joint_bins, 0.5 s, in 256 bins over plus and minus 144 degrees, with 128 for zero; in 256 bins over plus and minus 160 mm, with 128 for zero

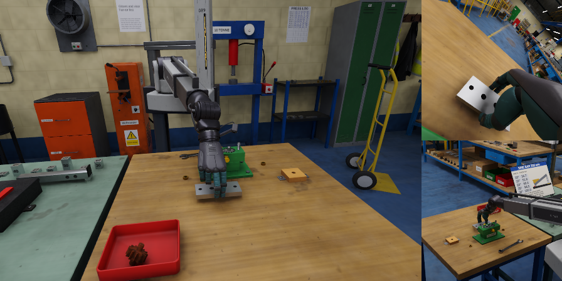R joints -27 81 170 -9 -45 15, 723 340 26, 0 0 -100, 96 28 0, 52, tips 15 12 123, 24 79 123, 6 79 123, -8 29 65, -17 31 57. Torso joints 709. Base. Camera 1295 414 394, -92 -15 -36, -15 99 -2

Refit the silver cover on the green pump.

126 134 84 127 122 129 102 128 128 128 128 128 128 128 128 128 128 128 128 128 128 128 128 128 128 128
